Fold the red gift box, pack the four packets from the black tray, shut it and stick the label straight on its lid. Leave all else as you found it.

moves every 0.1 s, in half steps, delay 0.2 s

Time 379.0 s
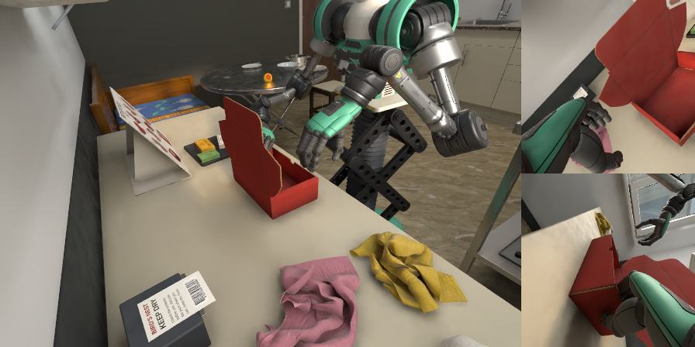C532 R487614451460576449547470417005t510534624i521552626m504556626r488561622l465551610e536586565 L528577381501600499596499528052t515487624i521420625m504420625r488419621l473417609e615579404

Rt501504499i499498499m500498499r500499500l501499500
Rt500499500i499500500m500501500r500501500l500500501
Rt500499500i499501500m500501500l500501500
Rt500498500i500502500m500502500r500502500l499501500
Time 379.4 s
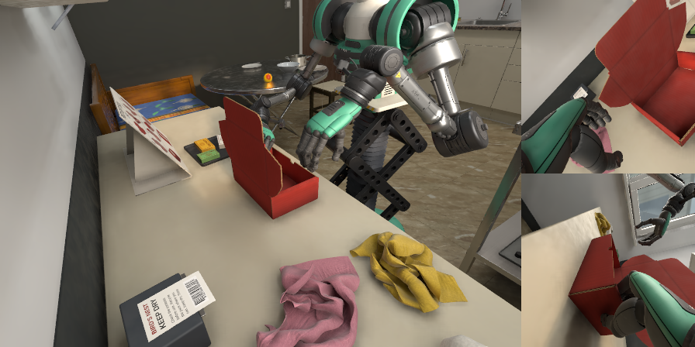C532 R487614451460576449547469417006t510534624i521553626m504556626r488561622l465552610e536586565 L528577381501600499596499528052t515487624i521420625m504420625r488419621l473417609e615579404

R500500500t500498500i500504500m500502499r500503500l499502500
Rt501495500i500506499m500506499r500505500l501505500
Rt503493500i500512499m500508499r500507500l504513499
Rt504496501i500509500r500504500l508512499
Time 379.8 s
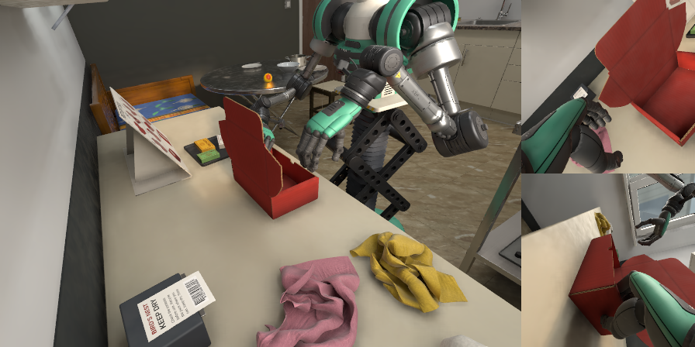C532 R487614451460576449547469417010t510532624i521555626m504559626r488563622l465554611e536586565 L528577381501600499596499528052t515487624i521420625m504420625r488419621l473417609e615579404

Rt503500500i500505500m500503500r500500499l505508499
R500494500504500497500t502500500i500502500m500502500r500499500l502505500
R505460503520496485500l501503500
R508422506536494475500i500502500r500501500l501503500
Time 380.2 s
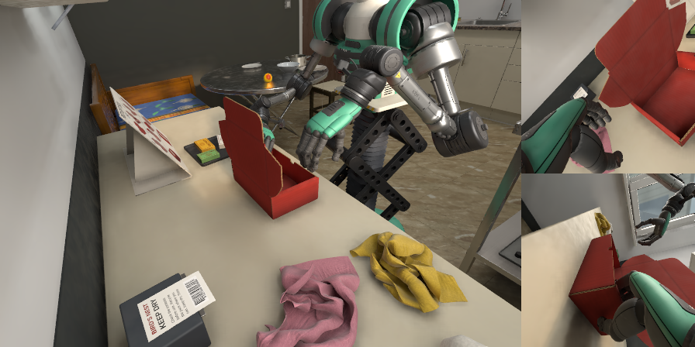C532 R487614451461577449547469417024t514527624i521566626m504566625r488568621l471567609e536586565 L528577381501600499596499528052t515487624i521420625m504420625r488419621l473417609e615579404

R507410523539508469500t501493500i500507500m500507500r500506500l501507500
R503422541535524468500t500488500i500512500m500512500r500511500l501511500
R500440557527536466500t500484500i500516500m500515500r500515500l501515500
R496452565520544467500t500485500i500514500m500514500r500513500l500514499
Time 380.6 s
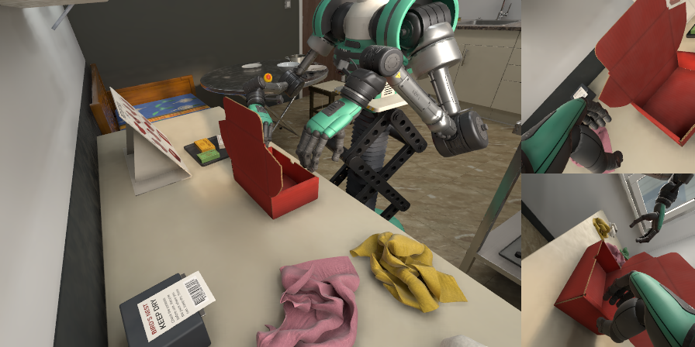C532 R489600454475591468541480411034t515523624i521571626m504571625r488572622l472574610e526581562 L528577381501600499596499528052t515487624i521420625m504420625r488419621l473417609e615579404

R495462568519548469500r500510500
R493464567518548471500
R489468576514550475500
R483474585508554482500i500501500
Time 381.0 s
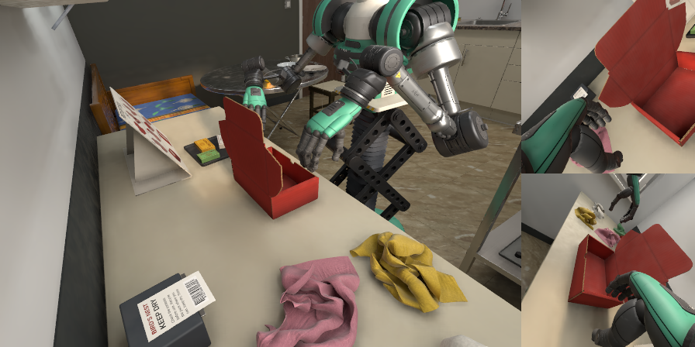C532 R489592467488598486512487402065t515507624i521587626m504587625r488587622l472590609e523578566 L528577381501600499596499528052t515487624i521420625m504420625r488419621l473417609e615579404

R478480595506556487500
R472484602505558494500
R471486605504558497500
R471488605503558499500
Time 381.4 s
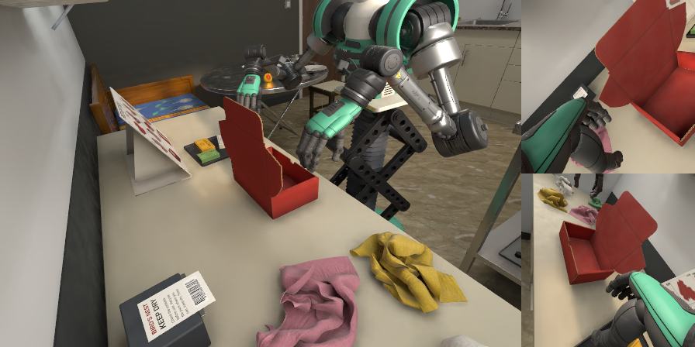C532 R486585487499600495468495405068t515505624i521588626m504588625r488589622l472590609e526577576 L528577381501600499596499528052t515487624i521420625m504420625r488419621l473417609e615579404

R471488605503558499500e539492558
R472488604504558497500
R470488603504558497500
R469488605504558497500
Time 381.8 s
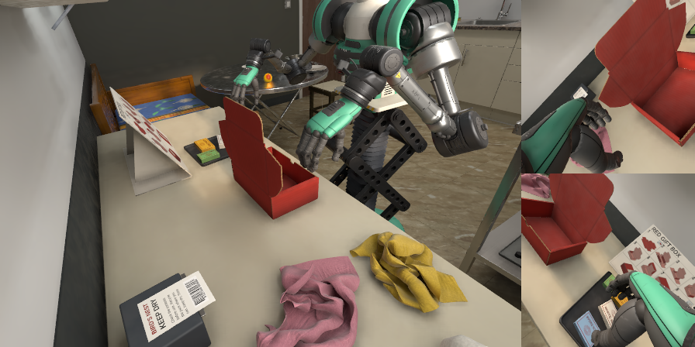C532 R480583509499600497432497427068t515505624i521588626m504588625r488589622l472590609e534575591 L528577381501600499596499528052t515487624i521420625m504420625r488419621l473417609e615579404

R471488605505558498500
R471488601504556500500
R480492566503538499500
R492498527
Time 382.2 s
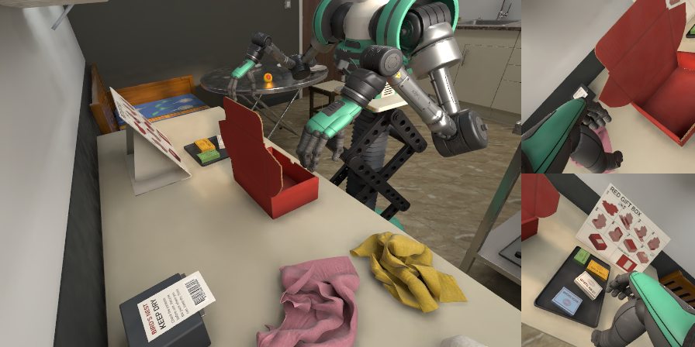C532 R474580531500600499408500461068t515505624i521588626m504588625r488589622l472590609e540572600 L528577381501600499596499528052t515487624i521420625m504420625r488419621l473417609e615579404

hold
R500500500502500501500
hold
hold
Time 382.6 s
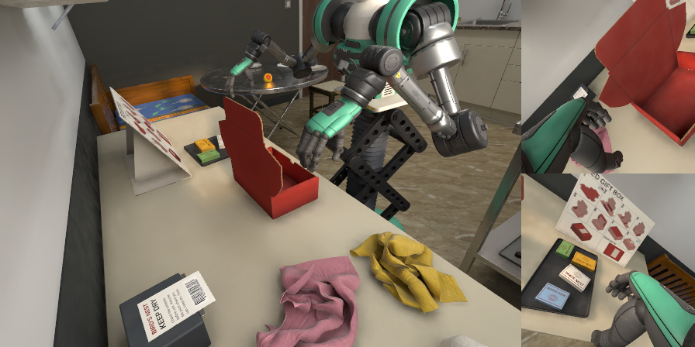C532 R472579536500600500404500472068t515505624i521588626m504588625r488589622l472590609e542571602 L528577381501600499596499528052t515487624i521420625m504420625r488419621l473417609e615579404

B500500501
B500504509
B500511524
B500519542
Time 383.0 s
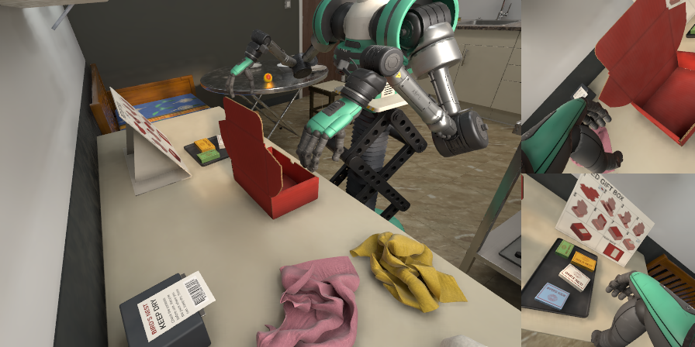C532 R472579536500600500404500472068t515505624i521588626m504588625r488589622l472590609e542571602 L528577381501600499596499528052t515487624i521420625m504420625r488419621l473417609e615579404

B499525555
B499528563
B499528564
B499526559
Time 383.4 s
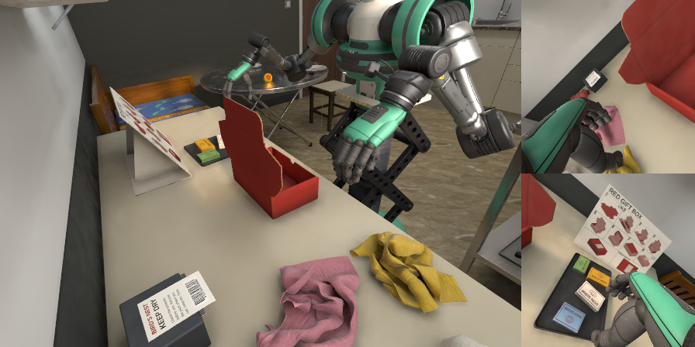C532 R471580512500600500408500460068t515505624i521588626m504588625r488589622l472590609e534571589 L547577366501600499592499540052t515487624i521420625m504420625r488419621l473417609e628579400

B499521548
B499513531
hold
hold
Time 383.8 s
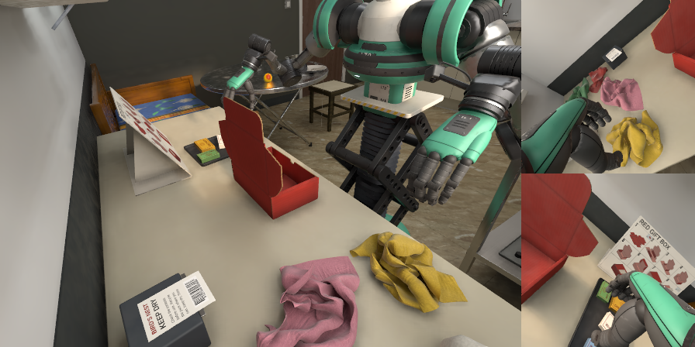C532 R475579483500600500416500446068t515505624i521588626m504588625r488589622l472590609e524571568 L573577350501600500584500554052t515487624i521420625m504420625r488419621l473417609e649579397

hold
hold
hold
hold
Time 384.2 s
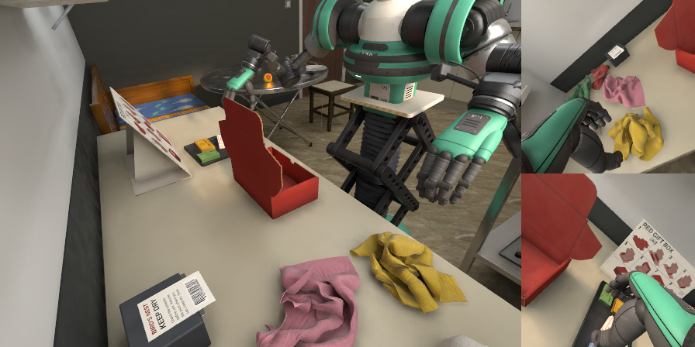C532 R475580483500600500416500445068t515505624i521588626m504588625r488589622l472590609e523571566 L574577351501600499584500555052t515487624i521420625m504420625r488419621l473417609e652579397

hold
hold
hold
hold
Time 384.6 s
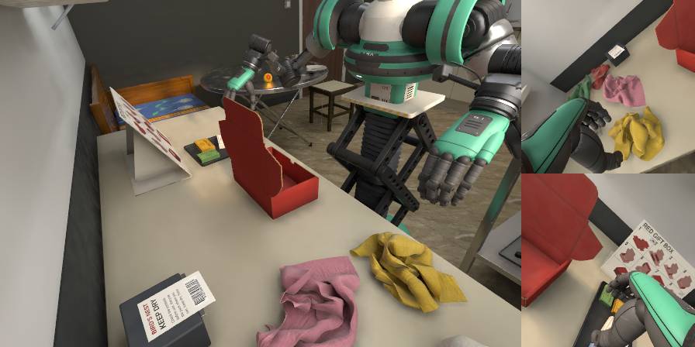C532 R476579482500600500416500445068t515505624i521588626m504588625r488589622l472590609e524571566 L575577350501600500584499555052t515487624i521420625m504420625r488419621l473417609e652579397

E499500
E487496
E461489
E428481
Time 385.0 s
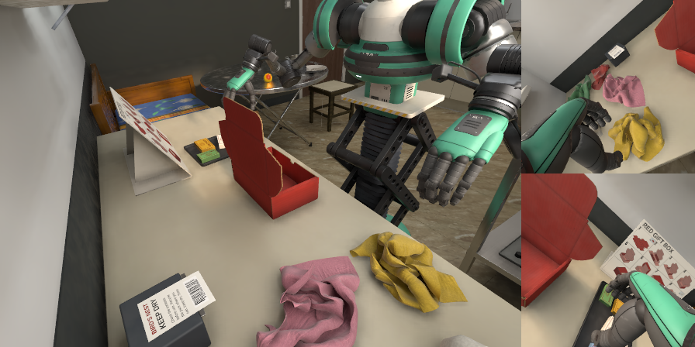C532 R476579482500600500416500445068t515505624i521588626m504588625r488589622l472590609e524571566 L574577350501600499584499555052t515487624i521420625m504420625r488419621l473417609e652579397

E403474
E396472
E412476
E444485
